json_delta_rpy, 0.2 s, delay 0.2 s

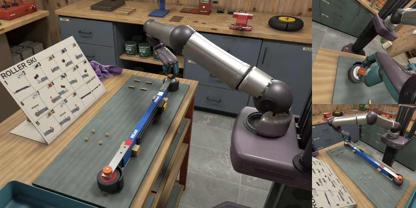R 487 -316 89, 0 -1 -100, -88 47 0, 19, tips 15 29 124, 24 64 125, 6 63 125, -10 43 56, -22 42 51. Base. Camera 176 784 676, 27 -79 -55, -94 -33 1

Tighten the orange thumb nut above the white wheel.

{"arm": {"grip": 0.05, "thumb": {"thumb_x": 0.4, "thumb_y": -4.1, "thumb_z": 1.5}, "index": {"index_x": -0.3, "index_y": 2.2, "index_z": 0.2}, "middle": {"middle_x": 0.1, "middle_y": 2.1, "middle_z": 1.1}}}
